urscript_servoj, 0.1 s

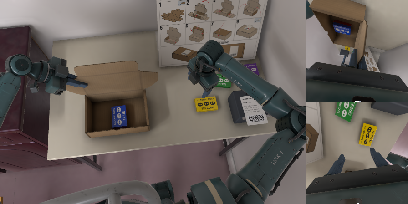R joints 83 67 -81 99 -91 93 -73, 453 -364 898, 0 1 -100, -97 -26 -1, 78. L joints 81 24 -73 63 117 -78 114, 561 29 950, -13 -69 -71, 98 -19 0, 3. Torso joints 327. Base. Camera 116 -96 1709, 37 -10 -92, -30 -95 -1
servoj([1.4560, 1.1721, -1.4153, 1.7309, -1.5964, 1.6186, -1.2761]) # right
rq_move(75) # right
servoj([1.4108, 0.4134, -1.2728, 1.0960, 2.0352, -1.3578, 1.9970]) # left
rq_move(249) # left
set_torso([0.327])
set_base([0.000, 0.000, 0.0000])

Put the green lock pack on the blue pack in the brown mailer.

servoj([1.4463, 1.1691, -1.4057, 1.5617, -1.6150, 1.6136, -1.1031]) # right
rq_move(73) # right
servoj([1.4031, 0.4121, -1.2742, 1.0908, 2.0347, -1.3554, 1.9901]) # left
rq_move(255) # left
